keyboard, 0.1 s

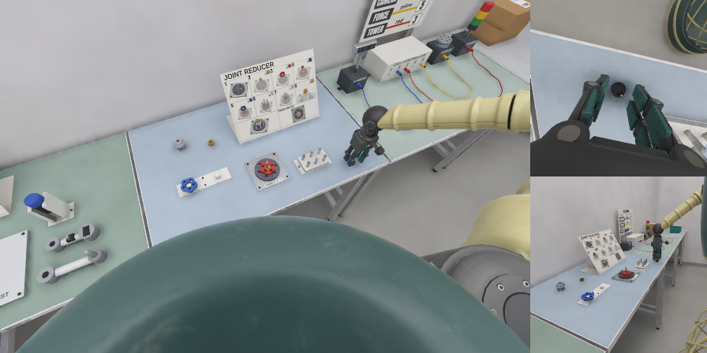R 376 820 573, 0 100 0, -94 0 -34, 42. Base. Head -12 60. Camera 856, 0 86 51, 100 0 0

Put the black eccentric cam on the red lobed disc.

> d1 f4
